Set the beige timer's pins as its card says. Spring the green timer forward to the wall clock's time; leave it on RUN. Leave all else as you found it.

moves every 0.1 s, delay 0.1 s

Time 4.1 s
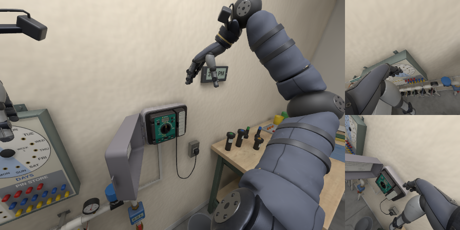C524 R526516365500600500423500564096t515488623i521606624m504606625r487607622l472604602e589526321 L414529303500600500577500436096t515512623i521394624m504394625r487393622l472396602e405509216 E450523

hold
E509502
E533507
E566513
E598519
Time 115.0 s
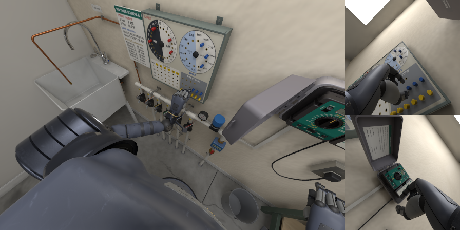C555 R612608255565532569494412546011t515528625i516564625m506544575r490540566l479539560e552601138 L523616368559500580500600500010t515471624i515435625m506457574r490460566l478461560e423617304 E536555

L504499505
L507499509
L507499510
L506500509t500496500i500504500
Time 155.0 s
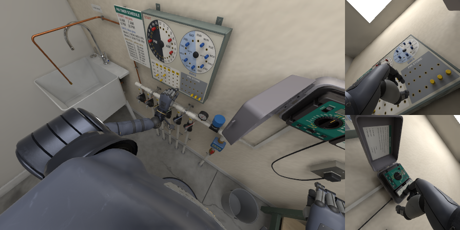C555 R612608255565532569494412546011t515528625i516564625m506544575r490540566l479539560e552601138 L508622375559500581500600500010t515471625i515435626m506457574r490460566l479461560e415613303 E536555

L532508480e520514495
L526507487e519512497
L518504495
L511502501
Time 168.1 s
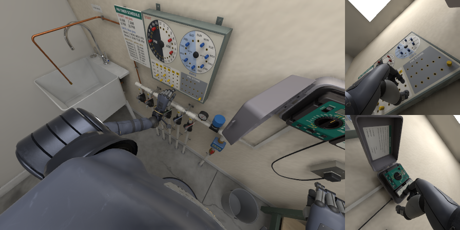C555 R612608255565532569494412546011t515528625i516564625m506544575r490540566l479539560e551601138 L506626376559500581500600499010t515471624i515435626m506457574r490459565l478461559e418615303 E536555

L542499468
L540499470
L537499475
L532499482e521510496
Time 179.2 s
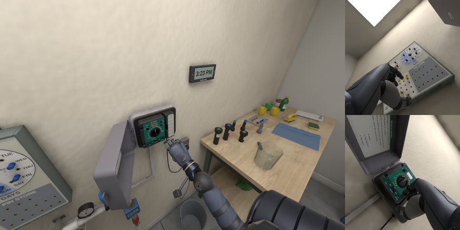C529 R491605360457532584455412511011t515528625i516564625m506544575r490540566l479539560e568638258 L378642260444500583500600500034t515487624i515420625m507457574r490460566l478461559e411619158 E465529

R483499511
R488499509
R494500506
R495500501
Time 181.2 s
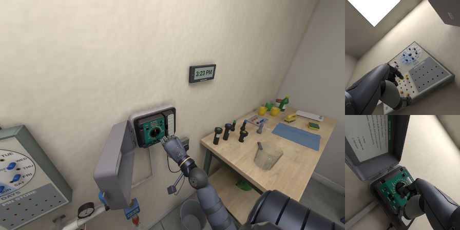C529 R489594359458532585454412511011t515528625i515564625m506544575r490540566l479539560e556641259 L378642260444500583500600500034t515487624i515420625m507457574r490460566l478461559e410619158 E465529

R507459509e495501536
R505467511e501498538
R500480511e502498529
R496491509e501498519
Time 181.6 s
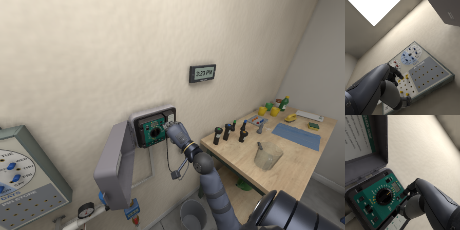C529 R491581363458532585454412511011t515528625i515564625m506544575r490540566l479539560e555641271 L378642260444500583500600500034t515487624i515420625m507457574r490460566l478461559e411619158 E465529

R496498505e500499509
Re500500502
R500500500
hold
R500500501
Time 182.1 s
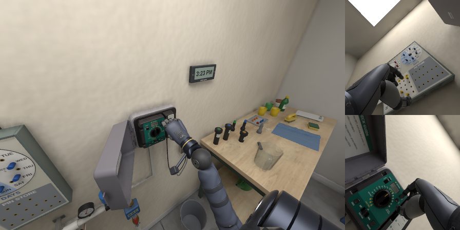C529 R490580365458532585454412511011t515528625i515564625m506544575r490540566l479539560e556640277 L378642260444500583500600500034t515487624i515420625m507457574r490460566l478461559e411619158 E465529

R498500503
R497500505e503498507
R497499506e505497508
R497499505e504498507
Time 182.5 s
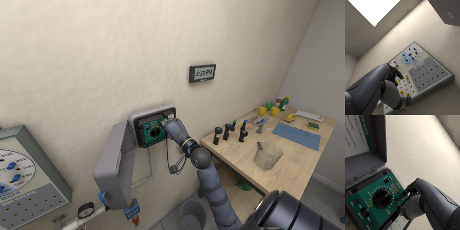C529 R489580366458532585454412511011t515528625i515564625m506544575r490540566l479539560e557640279 L378642260444500583500600500034t515487624i515420625m507457574r490460566l478461559e411619158 E465529

hold
Ri499504501
hold
Ri499505502
Ri499506502
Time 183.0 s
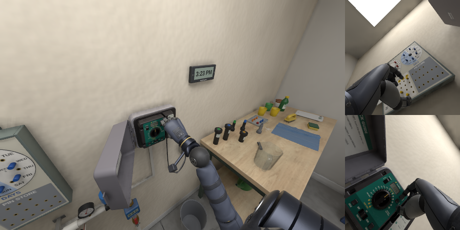C529 R489579367458532585454412510009t515528625i516562625m506544575r490540566l479539560e557640280 L378642260444500583500600500034t515487624i515420625m507457574r490460566l478461559e410619158 E465529

hold
Ri499507501
Ri499508501
hold
Ri499509502
hold
Ri498509502
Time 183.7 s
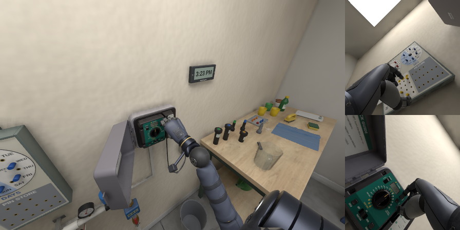C529 R489579367458532585454412510010t515528625i516562625m506544575r490540566l479539560e557640280 L378642260444500583500600500034t515487624i515420625m507457574r490460566l478461559e410619158 E465529

Ri498510502
hold
Ri498511502
hold
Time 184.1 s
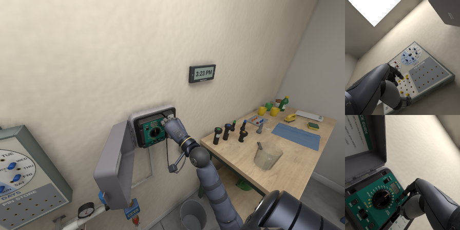C529 R489579367458532585454412510010t515528625i515562625m506544575r490540566l479539560e557640280 L378642260444500583500600500034t515487624i515420625m507457574r490460566l478461559e410619158 E465529

Ri498512502
hold
hold
Ri498513501
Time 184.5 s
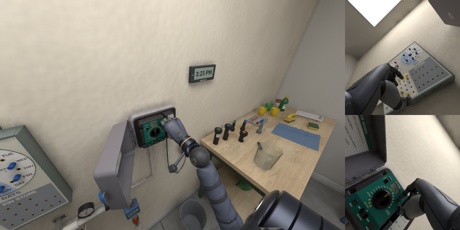C529 R489579367458532585454412510010t515528625i515563625m506544575r490540566l479539560e557640280 L378642260444500583500600500034t515487624i515420625m507457574r490460566l478461559e410619158 E465529

hold
hold
R498501503i498513502
hold
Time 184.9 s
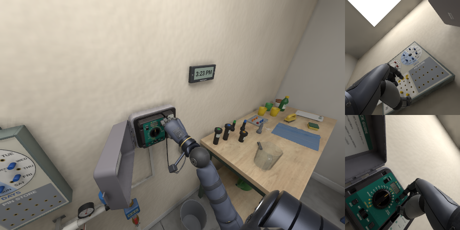C529 R489579367458532585454412510011t515528625i515564625m506544575r490540566l479539560e557640280 L378642260444500583500600500034t515487624i515420625m507457574r490460566l478461559e410619158 E465529

hold
hold
hold
hold
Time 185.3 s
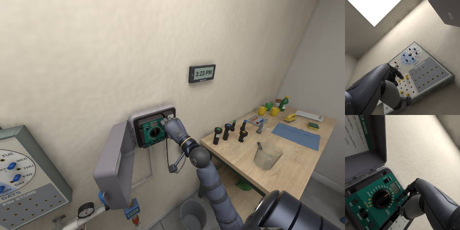C529 R489580367458532585454412510011t515529625i515564625m506544575r490540566l479539560e557640280 L378642260444500583500600500034t515487624i515420625m507457574r490460566l478461559e410619158 E465529

Ri497513502
hold
hold
hold
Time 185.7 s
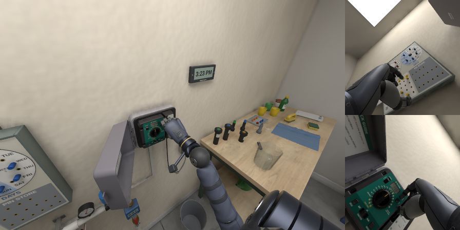C529 R489580367458532585454412510011t515529625i515564625m506544575r490540566l479539560e557640280 L378642260444500583500600500034t515487624i515420625m507457574r490460566l478461559e410619159 E465529

hold
hold
Ri498513502
hold
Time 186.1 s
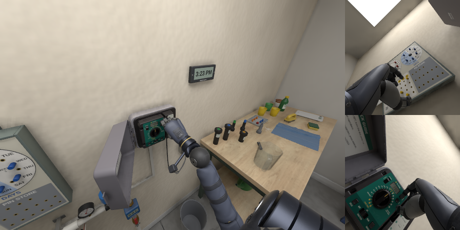C529 R489580367458532585454412510011t515529625i515564625m506544575r490540566l479539560e557640280 L378642260444500583500600500034t515487624i515420625m507457574r490460566l478461559e410619158 E465529

hold
hold
hold
hold
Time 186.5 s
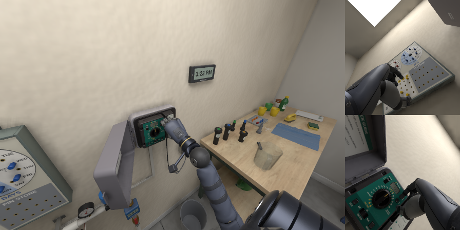C529 R489579367458532585454412510011t515529625i515564626m506544575r490540566l479539560e557640280 L378642260444500583500600500034t515487624i515420625m507457574r490460566l478461559e410619159 E465529

Ri498514501
hold
hold
hold
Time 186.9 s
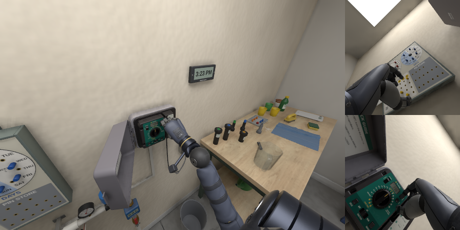C529 R489580367458532585454412510011t515529625i515565625m506544575r490540566l479539560e557640280 L378642260444500583500600500034t515487624i515420625m507457574r490460566l478461559e410619158 E465529

hold
hold
hold
hold
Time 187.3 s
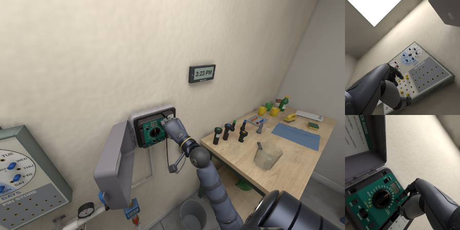C529 R489580367458532585454412510011t515529625i515565625m506544575r490540566l479539560e557640280 L378642260444500583500600500034t515487624i515420625m507457574r490460566l478461559e410619158 E465529

hold
hold
hold
hold
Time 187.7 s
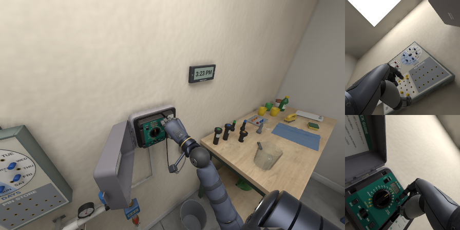C529 R489580367458532585454412510011t515529625i515565625m506544575r490540566l479539560e557640280 L378642260444500583500600500034t515487624i515420625m507457574r490460566l478461559e410619158 E465529

hold
hold
Ri497513502
hold
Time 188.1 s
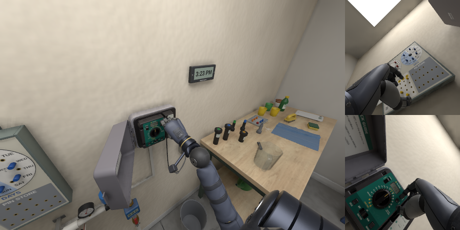C529 R489580367458532585454412510011t515529625i515565625m506544575r490540566l479539560e557640280 L378642260444500583500600500034t515487624i515420625m507457574r490460566l478461559e410619158 E465529

hold
hold
hold
hold
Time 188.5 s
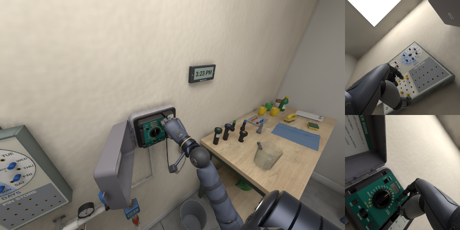C529 R489580367458532585454412510011t515528625i515565626m506544575r490540566l479539560e557640280 L378642260444500583500600500034t515487624i515420625m507457574r490460566l478461559e410619159 E465529

Ri498514502
hold
hold
hold
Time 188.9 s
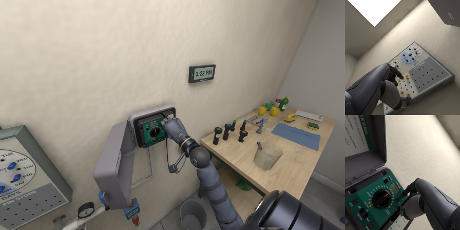C529 R489580367458532585454412510011t515528625i515564626m506544575r490540566l479539560e557640280 L378642260444500583500600501034t515487624i515420625m507457574r490460566l478461559e410619159 E465529

hold
hold
hold
Ri497514501
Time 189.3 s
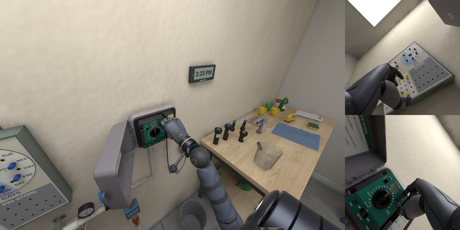C529 R489580367458532585454412510011t515528625i515564626m506544575r490540566l479539560e557640280 L378642260444500583500600500034t515487624i515420625m507457574r490460566l478461559e410619159 E465529

hold
hold
Ri498514501
hold
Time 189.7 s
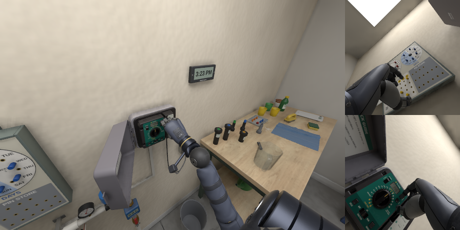C529 R489580367458532585454412510011t515528625i515565626m506544575r490540566l479539560e557640280 L378642260444500583500600500034t515487624i515420625m507457574r490460566l478461559e410619159 E465529

hold
hold
hold
hold
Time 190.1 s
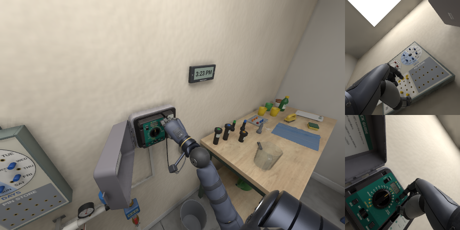C529 R489580367458532585454412510011t515528625i515565625m506544575r490540566l479539560e557640280 L378642260444500583500600500034t515487624i515420625m507457574r490460566l478461559e410619158 E465529

hold
hold
hold
hold
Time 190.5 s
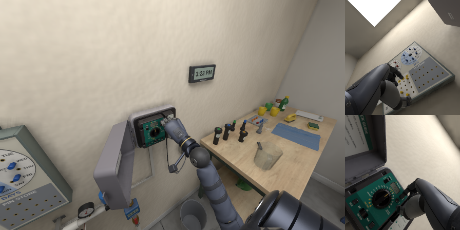C529 R489580367458532585454412510011t515528625i515565625m506544575r490540566l479539560e557640280 L378642260444500583500600500034t515487624i515420625m507457574r490460566l478461559e410619158 E465529

hold
hold
hold
hold
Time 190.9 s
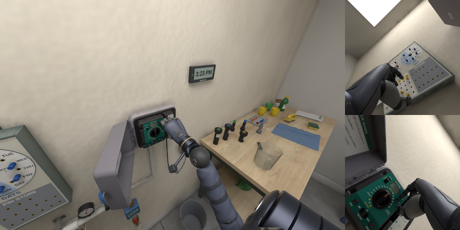C529 R489580367458532585454412510011t515528625i515565625m506544575r490540566l479539560e557640280 L378642260444500583500600500034t515487624i515420625m507457574r490460566l478461559e410619158 E465529

hold
hold
hold
hold
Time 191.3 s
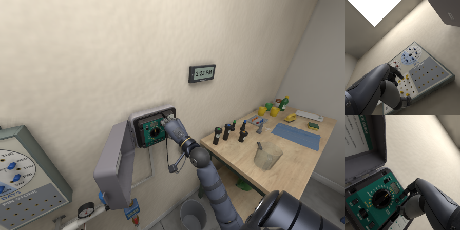C529 R489580367458532585454412510011t515528625i515565625m506544575r490540566l479539560e557640280 L378642260444500583500600500034t515487624i515420625m507457574r490460566l478461559e410619158 E465529

Ri498513502
hold
hold
hold
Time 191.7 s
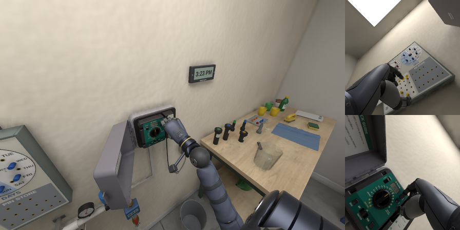C529 R489580367458532585454412510011t515528625i515565625m506544575r490540566l479539560e557640280 L378642260444500583500600500034t515487624i515420625m507457574r490460566l478461559e410619159 E465529

hold
hold
hold
hold
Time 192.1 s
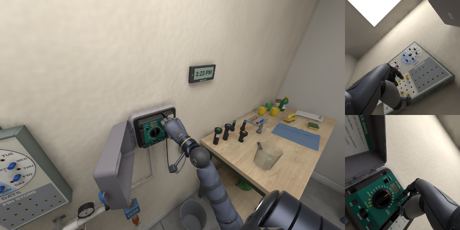C529 R489580367458532585454412510011t515528625i515565625m506544575r490540566l479539560e557640280 L378642260444500583500600500034t515487624i515420625m507457574r490460566l478461559e410619158 E465529

hold
hold
hold
hold
